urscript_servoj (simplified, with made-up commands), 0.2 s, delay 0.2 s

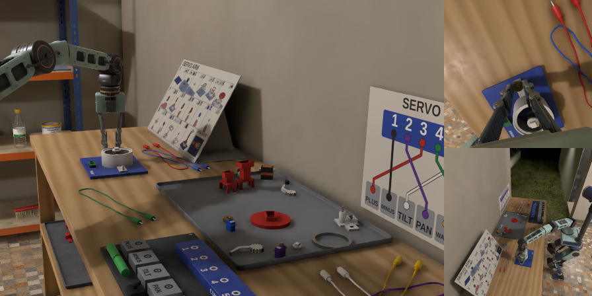R joints -50 67 -15 37 14 78 142, 517 488 49, -1 -1 -100, 98 -20 -1, 25. Torso joints 288. Base. Camera 95 -1373 540, 39 88 -25, 91 -40 1
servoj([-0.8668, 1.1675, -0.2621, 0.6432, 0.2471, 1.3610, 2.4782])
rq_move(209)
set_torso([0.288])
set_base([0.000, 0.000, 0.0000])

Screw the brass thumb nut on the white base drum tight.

servoj([-0.8752, 1.1765, -0.2915, 0.6299, 0.2677, 1.3698, 2.6644])
rq_move(216)
